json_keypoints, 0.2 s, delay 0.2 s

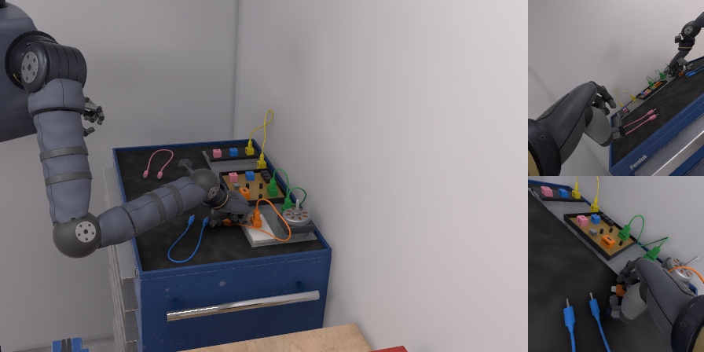R 436 -358 -1, 11 25 -96, 99 -9 9, 16, tips 17 25 107, 17 69 108, 6 44 74, -10 40 66, -21 39 59. L 367 114 123, 50 -55 -67, -45 50 -74, 8, tips 17 -30 106, 18 -64 108, 6 -43 74, -10 -40 66, -21 -39 60. Base. Camera -522 -1375 841, 65 61 -45, 70 -71 6
{"right": {"points": [423.0, -388.2, 114.9, 417.6, -356.7, -2.2, 453.7, -360.0, 0.9], "thumb": [16.7, 24.8, 106.6], "index": [17.0, 68.7, 107.9], "middle": [6.2, 43.7, 74.3], "ring": [-9.7, 40.2, 66.1], "little": [-21.0, 39.2, 59.3]}, "left": {"points": [307.2, 179.8, 202.9, 360.7, 120.9, 112.0, 373.4, 106.7, 133.1], "thumb": [17.3, -30.2, 106.4], "index": [17.6, -64.2, 107.8], "middle": [6.1, -43.1, 74.0], "ring": [-9.8, -40.2, 66.0], "little": [-21.3, -38.8, 59.6]}, "base": [0.0, 0.0, 0.000]}

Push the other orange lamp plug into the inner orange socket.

{"right": {"points": [424.0, -382.6, 122.4, 418.6, -351.1, 5.3, 454.9, -354.5, 8.5], "thumb": [16.8, 24.6, 106.7], "index": [16.8, 68.1, 108.2], "middle": [6.2, 43.8, 74.4], "ring": [-9.8, 40.0, 65.6], "little": [-20.8, 39.2, 59.3]}, "left": {"points": [307.0, 180.2, 202.9, 360.5, 121.5, 111.8, 373.4, 107.1, 133.2], "thumb": [17.1, -30.2, 106.6], "index": [17.4, -63.7, 107.6], "middle": [6.1, -43.3, 74.3], "ring": [-9.9, -40.2, 66.0], "little": [-21.1, -38.9, 59.6]}}
